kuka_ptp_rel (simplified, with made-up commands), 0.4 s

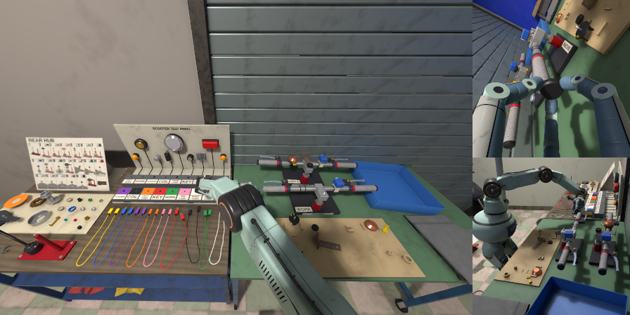R joints -31 72 52 -62 108 -39, 536 100 119, -3 -98 -20, 4 20 -98, 25, tips 0 -20 146, 18 11 146, -17 10 146. Torso joints 279. Base. Camera 58 208 739, 77 -2 -64, -3 -100 0

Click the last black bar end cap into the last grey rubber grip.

PTP_REL {A1 0.71, A2 4.49, A3 -8.99, A4 -2.63, A5 2.09, A6 -6.13}
GRIP(10.1)
SET_thumb({thumb_x 0.0, thumb_y -2.2, thumb_z 1.4})
SET_index({index_x 2.4, index_y 1.6, index_z 2.0})
SET_middle({middle_x -2.4, middle_y 1.1, middle_z 2.0})
